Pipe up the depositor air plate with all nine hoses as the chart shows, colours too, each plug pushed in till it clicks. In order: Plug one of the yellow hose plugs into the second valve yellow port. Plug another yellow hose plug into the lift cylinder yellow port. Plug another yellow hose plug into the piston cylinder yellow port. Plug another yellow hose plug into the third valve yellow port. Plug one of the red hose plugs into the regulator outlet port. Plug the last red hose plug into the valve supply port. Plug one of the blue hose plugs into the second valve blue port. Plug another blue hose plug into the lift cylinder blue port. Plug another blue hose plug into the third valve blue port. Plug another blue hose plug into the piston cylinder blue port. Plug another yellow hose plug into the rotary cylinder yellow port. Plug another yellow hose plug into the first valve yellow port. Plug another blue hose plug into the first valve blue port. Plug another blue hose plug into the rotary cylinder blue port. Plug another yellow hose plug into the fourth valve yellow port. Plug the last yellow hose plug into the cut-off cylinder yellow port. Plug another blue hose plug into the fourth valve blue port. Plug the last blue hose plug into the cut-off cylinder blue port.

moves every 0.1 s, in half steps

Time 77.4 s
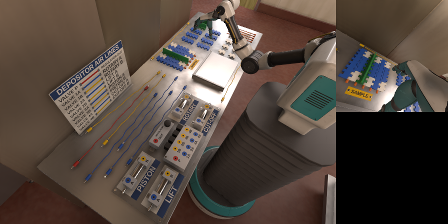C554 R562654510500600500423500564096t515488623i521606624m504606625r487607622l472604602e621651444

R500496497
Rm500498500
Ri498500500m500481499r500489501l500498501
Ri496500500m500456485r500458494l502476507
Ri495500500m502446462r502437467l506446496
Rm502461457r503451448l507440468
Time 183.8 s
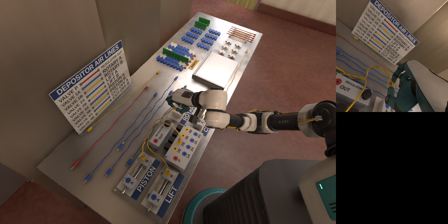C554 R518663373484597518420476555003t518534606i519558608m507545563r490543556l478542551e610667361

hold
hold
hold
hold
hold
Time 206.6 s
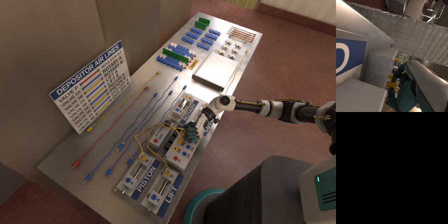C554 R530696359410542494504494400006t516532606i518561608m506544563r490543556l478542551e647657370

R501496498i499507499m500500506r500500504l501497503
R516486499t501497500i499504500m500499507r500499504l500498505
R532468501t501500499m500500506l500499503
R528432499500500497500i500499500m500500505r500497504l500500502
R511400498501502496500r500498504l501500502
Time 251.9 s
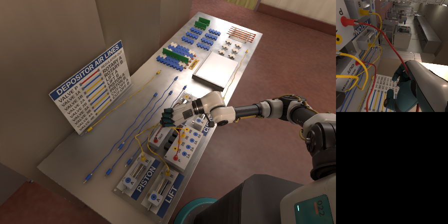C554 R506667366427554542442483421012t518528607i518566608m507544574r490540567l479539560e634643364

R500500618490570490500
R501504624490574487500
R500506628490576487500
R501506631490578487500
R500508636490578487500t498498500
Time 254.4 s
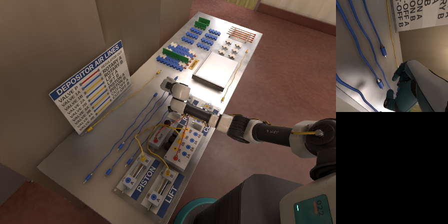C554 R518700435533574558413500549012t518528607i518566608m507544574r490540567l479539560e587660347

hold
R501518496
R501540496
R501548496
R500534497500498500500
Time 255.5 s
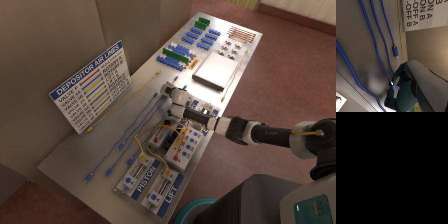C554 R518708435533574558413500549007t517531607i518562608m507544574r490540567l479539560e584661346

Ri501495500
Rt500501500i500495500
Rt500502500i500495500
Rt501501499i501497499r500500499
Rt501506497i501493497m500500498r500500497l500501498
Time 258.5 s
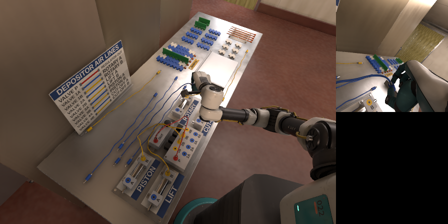C554 R541663410490589546495454589003t518533607i519558609m507545562r490543556l478542551e624655356

Rr500500501
R497498498
hold
hold
hold
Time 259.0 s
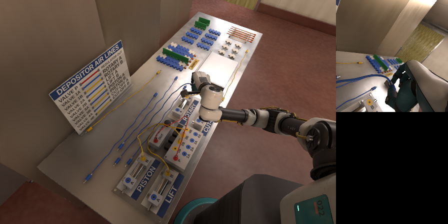C554 R541663410490589545495454589003t517533607i518558609m507545563r490543557l478542551e623655356

hold
B497500507
B491501520
B484502536
B478502550
B472502562
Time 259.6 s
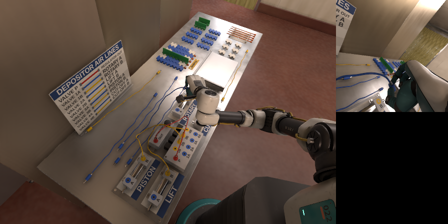C554 R532663402486589544487454588003t517533607i518558609m507545563r490543557l478542551e620655356

B469502569
R501498499 B466502575
B466501577
B467501575
B469501571
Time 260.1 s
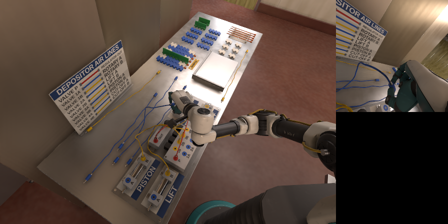C554 R513663376475589539465454581003t517533607i518558609m507545563r490543557l478542551e609655353

B472502563
B477502552
B483502539
B490501524
hold
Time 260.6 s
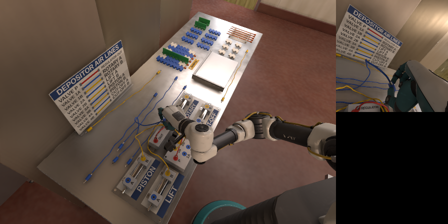C554 R505663356469588535452454574003t517533607i518558609m507545563r490543557l478542551e603655350

hold
hold
hold
hold
hold
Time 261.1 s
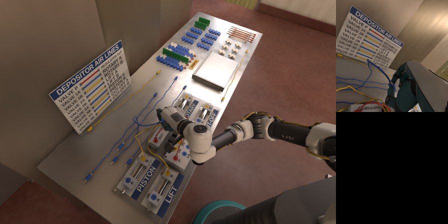C554 R504663356469589535451454574003t517533607i518558609m507545563r490543557l478542551e603655350

hold
R536496487492512512500
R571496477485524526500
R593498470477534538500
R593498470473540544500t501506497i501494496
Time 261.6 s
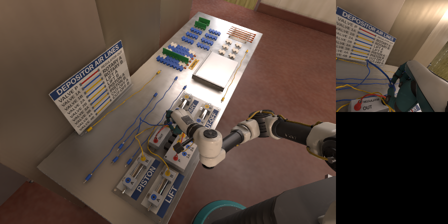C554 R514663353461586532467455583003t517533607i518558609m507545563r490543557l478542551e610655352

R587502470471544545500t501507497i501493496r500500499
R582508472471544545500t501508496i501492495
R574524474471544545500i502491495
R566540477471544545500t501510495i502490495r500501500
R551562481470544547500i502490494
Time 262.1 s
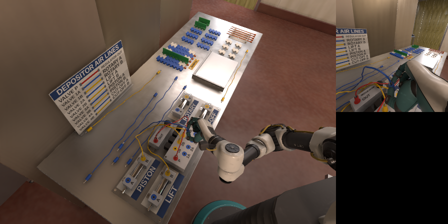C554 R532667347441575529513473595003t518533607i518558608m507545563r490543556l478542551e625665339

R535580485471542545500t501509496i502491495m500500499
R518592490477536538500t500506497i501494497
R508588494483526527500t501505498i501495497
R501574497489514515500m500500501
R499554498i501494497
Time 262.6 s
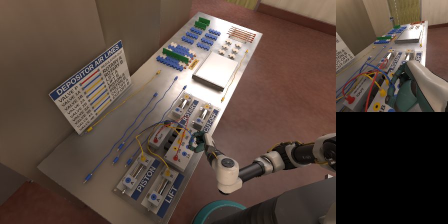C554 R537686345430563534542497591003t518533607i518558608m507545563r490543556l478542551e635671325

R498530496t500506497i501493497
Rt500505497i501495497
hold
Rt500505498
hold
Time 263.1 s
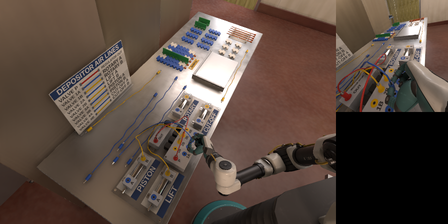C554 R537690345430563534542498591003t518533607i518558608m507545563r490543556l478542551e635671323

hold
hold
R497496499
hold
hold
R498498496
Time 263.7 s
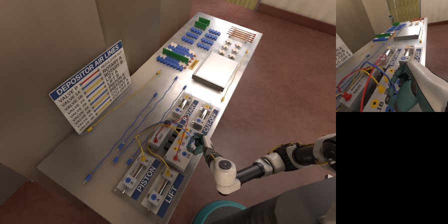C554 R536690345430563534542498591003t518533607i518558608m507545563r490543556l478542551e635671324

hold
hold
R499504498501502497500
R498512501503502497500
R498514501
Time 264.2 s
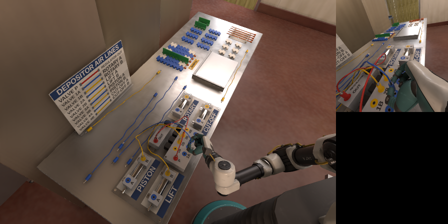C554 R536691346431564535543497590003t518533607i518558608m507545563r490543556l478542551e635672323

R499510498
R498508496
R498506496
R499504498
hold
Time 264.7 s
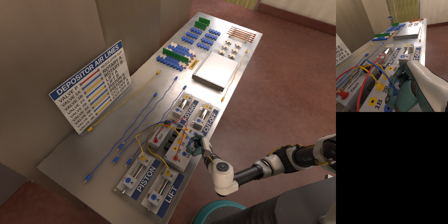C554 R536693346431563535543496590003t518533607i518558608m507545563r490543556l478542551e635672322

hold
hold
hold
R499506498499500498500t500508496i501492496m500499501r500499501l501499501
R498514496t501512494i502488494
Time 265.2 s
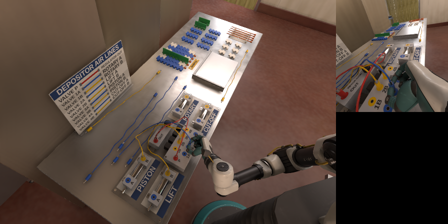C554 R536694346431564535543496590003t518533607i518558608m507544564r490543557l479541551e635672322

R498520494503500497500t501513493i503487493
R498522490507500495500t501516491i503484490m500501499r499501499
R495516493507500497500t501518490i504482488l500501499
R496514500505500496500t501520488i505480486
R500512504t500521487i504478484r500500499
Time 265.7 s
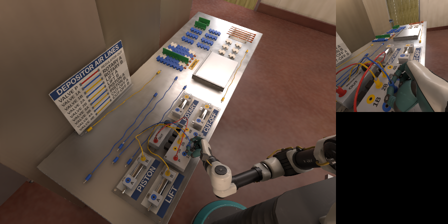C554 R536696345433563538542491590003t520534606i518558608m507545563r489543556l478542551e634673319

R505514502501500497500t500524485i505476482
R507514497t500524485
R507514491
R501514491
R496514491
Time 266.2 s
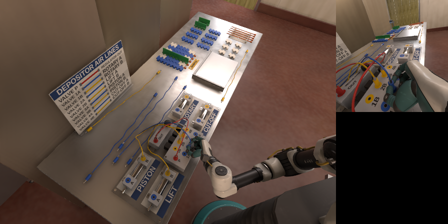C554 R537697345432563538542491590002t522535606i519558608m507545563r490543556l478542551e635673319

R496516495
R497520499
R499522498
hold
R499508498494500500500
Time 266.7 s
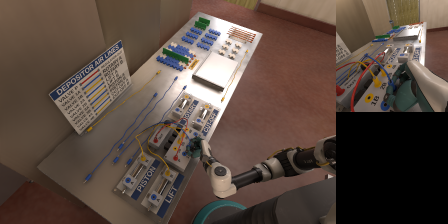C554 R537698345433563538542491590002t522535606i519558608m507545563r490543556l478542551e635673319

R498500501490500502500
R498498501
R497500499496500502500
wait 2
R499496498
R498494496
